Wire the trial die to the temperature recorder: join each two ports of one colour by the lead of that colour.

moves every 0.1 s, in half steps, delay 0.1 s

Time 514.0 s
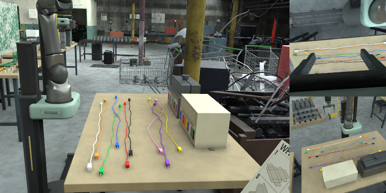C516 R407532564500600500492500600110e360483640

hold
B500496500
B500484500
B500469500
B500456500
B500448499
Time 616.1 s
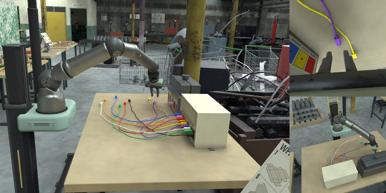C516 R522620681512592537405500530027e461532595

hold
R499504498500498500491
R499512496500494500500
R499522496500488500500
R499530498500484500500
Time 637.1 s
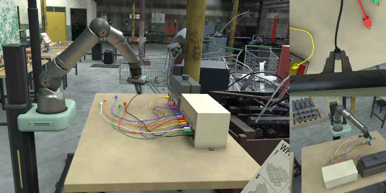C516 R499613669520592534413500550013e441507590

R567496432498554501500
R565498433498552501500
R565500433499552498500
R567500432499552498500
R567502434500552500500
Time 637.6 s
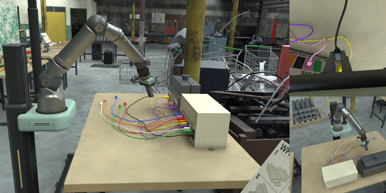C516 R518612649534592520450500586013e439505595

R568506436500552500500
R566512439498548501500
R558524455498536499500
R549536473499522498500
R532534489500510500500
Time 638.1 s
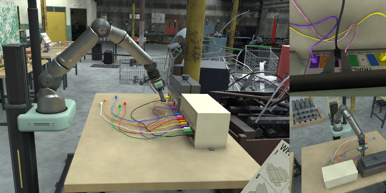C516 R535616634539592504489500599013e446512600

R518526497
hold
R501502502
R500500500
hold
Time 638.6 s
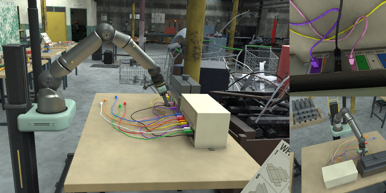C516 R539621633539592503492500600013e448515601

hold
R507498502
R513498503
R515500502
R515500500
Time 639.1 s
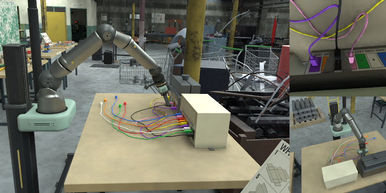C516 R541620634539592503492500600013e449516601

R515500500
R517498502
R519500503
R519500503
R519500503
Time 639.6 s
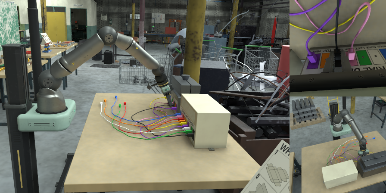C516 R544620634538593503492500600013e452519601

R523500502
R517500502
hold
hold
R507500502
R500502500
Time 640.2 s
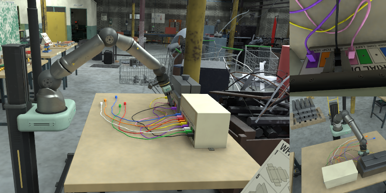C516 R545620634537593503492500600013e452520601

R498500499
hold
hold
R498500501500500500510
R496500501500500500509
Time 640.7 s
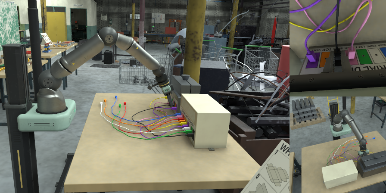C516 R545620634539592503492500600018e452519601

R498500501
hold
R499494498
R496482499
R484466502500496500505
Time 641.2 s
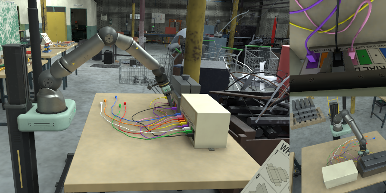C516 R545619634539592503492500600022e451518601

R469450506500490500500e472464479
R450448515500478500500
R433466528500464500500
R422484542500454500500
R421494544501450502500
